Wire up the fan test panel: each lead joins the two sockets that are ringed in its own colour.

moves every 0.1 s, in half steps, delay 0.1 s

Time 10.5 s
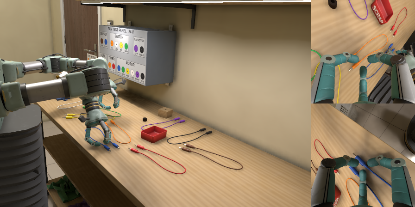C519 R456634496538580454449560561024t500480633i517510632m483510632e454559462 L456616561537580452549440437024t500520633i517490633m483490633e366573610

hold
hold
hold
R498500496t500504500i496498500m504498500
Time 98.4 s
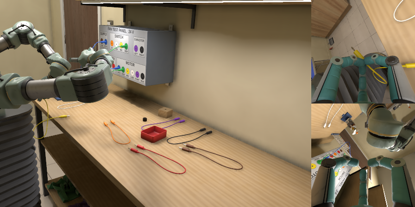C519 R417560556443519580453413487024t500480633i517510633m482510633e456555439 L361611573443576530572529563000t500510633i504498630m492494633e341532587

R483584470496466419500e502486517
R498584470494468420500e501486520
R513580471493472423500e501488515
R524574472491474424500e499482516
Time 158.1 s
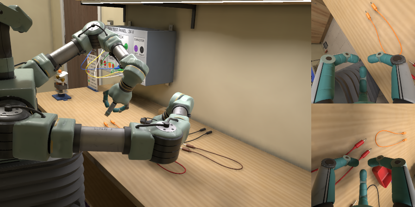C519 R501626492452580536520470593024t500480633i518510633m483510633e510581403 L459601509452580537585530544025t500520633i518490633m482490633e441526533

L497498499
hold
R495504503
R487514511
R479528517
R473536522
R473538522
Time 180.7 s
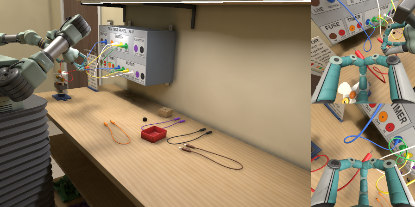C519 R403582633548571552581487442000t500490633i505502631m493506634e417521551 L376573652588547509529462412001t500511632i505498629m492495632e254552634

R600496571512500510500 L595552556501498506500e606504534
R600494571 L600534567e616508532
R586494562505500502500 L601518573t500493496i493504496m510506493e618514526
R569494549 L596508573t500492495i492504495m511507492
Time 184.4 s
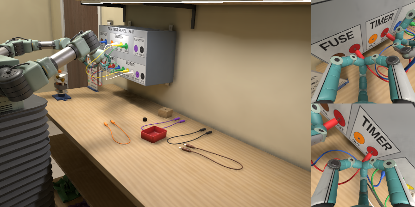C519 R431583655544570556581495442000t500490633i505502631m493506634e426537555 L414583679586550511532462413001t500510633i505498630m492495633e299558642

Rt500511492i489495491m515490486 Lt500492494i492504494m512507491
Ri488494491m515489486 Lt500490493i490505493m513508490
Li489506492m514508489
hold
hold
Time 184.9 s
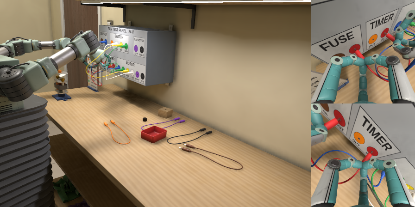C519 R431583655544570556581495442000t500490633i505502631m493506634e426537555 L414583679586550511533463413001t500511633i505498630m492495633e299558642

Lt500492495i493503495m511506492
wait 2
R509498500 L505496502
R513498505 L511496504
R520498508 L515496508t500492494i492504494m511507491
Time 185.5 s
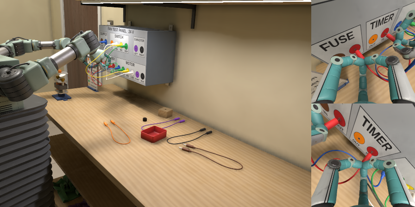C519 R432583655544570556581495442000t500490633i505502631m493506634e426537555 L414583679586550511533463413001t500510633i505498630m492495633e300558642

R521498510 L520498508t500491493i490505493m513508490
R521498510 L521496510t500490492i489505492m514509488
R523498511 L521498510t500489492i489506492m515509488
R526500512 L521498510
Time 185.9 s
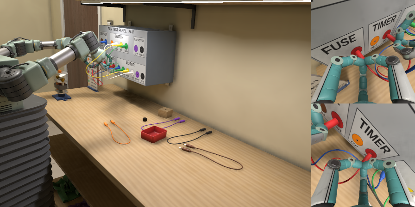C519 R433583657544570556581495442000t500490633i505502631m493506634e426538556 L416582680586550511533463413001t500511633i504498630m492495633e303559641

R526500512 L521498510
hold
hold
R519502506
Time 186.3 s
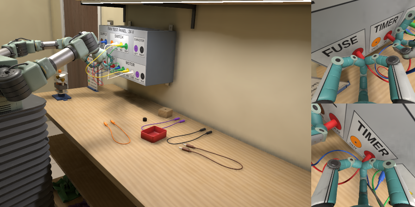C519 R434583658544570556581495442000t500490633i504502630m492505635e426539557 L416582681586550510532462413001t500511633i503499629m491496634e306559641

hold
hold
R513502500t500510493i491496493m514491488 L512500501t500490493i492504494m514507489
R507502496t500503496i500501498m505497493 L505500497t500497496i501499499m506502494
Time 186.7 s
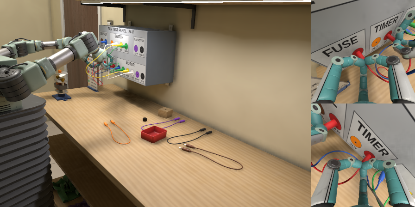C519 R434583658544570556581495442000t500489633i504502630m492505635e426539557 L417582681586550510532462413001t500511633i503499629m490496634e306559641

R506502495t500494499i509506501m495503497 L504500496t500506499i510493502m496496498
R504500494t500491500i513508502m491505498 L502498495t500509501i514492504m492494500
Rt500490501i513509504m489506500 Lt500509502i514491505m491494501
R496496491m491505501 Lt500505501i509495503m494497501
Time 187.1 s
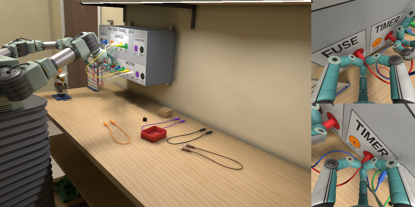C519 R435583658544570556581495442011t500484632i510505629m489507631e426539556 L418583681586550511532463413012t500516632i510494630m488493632e305559641

R492488488t500498500i504503502m494503501 L489490492t500501500i503498501m498499500
R490482485t500501500m496502501 L483486493
R485476478m498501501 L473482491
R479466470i499499500m500501501 L461476488
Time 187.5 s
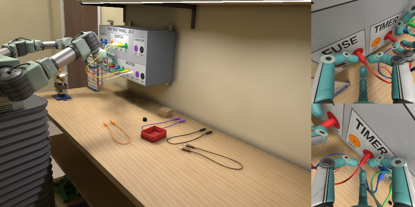C519 R435582657545570556581495441027t500479633i518511633m480511632e427537555 L416582681586549511533463413025t500520633i518490633m482490632e303558642

R470450457 L441474480
R458434443m502500500 L424478468
R445424429m503499500 L409494451
R431422420 L401508435
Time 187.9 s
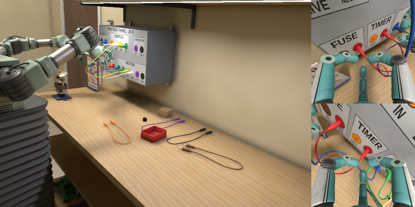C519 R430576651545570556581495442026t500480633i517510633m480512633e427531551 L408579679586549511533463413025t500520633i518490633m482490632e293556642

R424426415 L399510423e386488485
R419432413 L401498417e389486479
R415440410 L408472418e397478473
R414448411 L414452422
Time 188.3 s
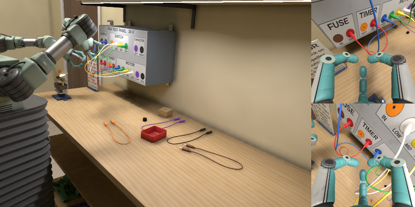C519 R417563638545570556581495442025t500480633i517510633m482511633e425518542 L391580668586549512533463413025t500520633i518490633m482490632e272553640

R420458419 L427444434
R431470432 L442446446
R448478450 L458458460
R464486464 L472468471
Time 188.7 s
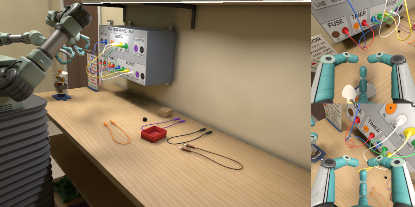C519 R403556624545570556581495442024t500480633i517510633m482511633e421509536 L377572656586549511533463413025t500520633i518490633m482490632e258550635

R480490478 L485480483
R492494488
hold
hold
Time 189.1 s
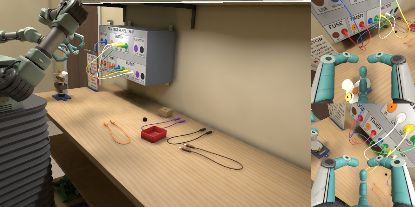C519 R399554620545570556581495442024t500480633i517510633m482511633e419506534 L373568653586549511533463413025t500520633i518490633m482490632e254549633

hold
hold
hold
hold
